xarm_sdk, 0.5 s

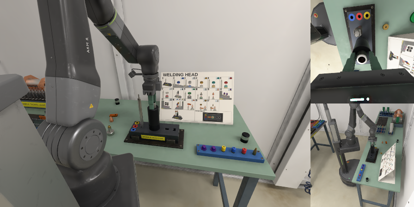R 333 -251 191, 0 0 -100, 90 -43 0, 35. Base. Camera -247 -154 504, 87 -16 -46, -22 -97 -6
arm.set_servo_cartesian([333.3, -251.2, 191.2, -179.8, 0.1, 64.3])
arm.set_gripper_position(272)
base.move(0.0, 0.0, 0.0)

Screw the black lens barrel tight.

arm.set_servo_cartesian([332.9, -250.9, 191.6, -180.0, 0.1, 68.6])
arm.set_gripper_position(97)
base.move(0.1, 0.1, 0.0)
